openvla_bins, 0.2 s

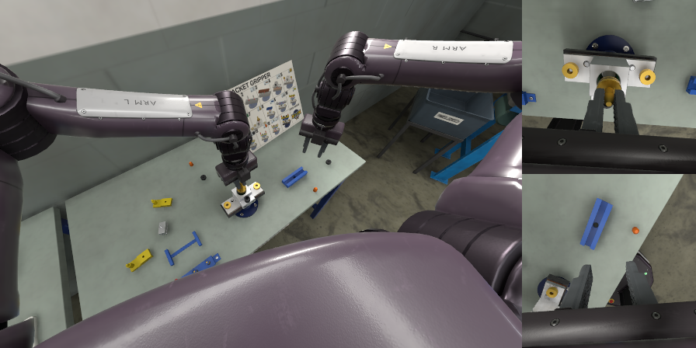R 172 -77 579, 0 54 84, 92 33 -21, 39. L -68 32 576, -1 54 84, 80 -50 33, 11. Base. Camera 678, 0 -54 -84

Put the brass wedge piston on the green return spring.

128 128 128 128 128 128 91 128 128 129 128 128 128 1 128 128 128
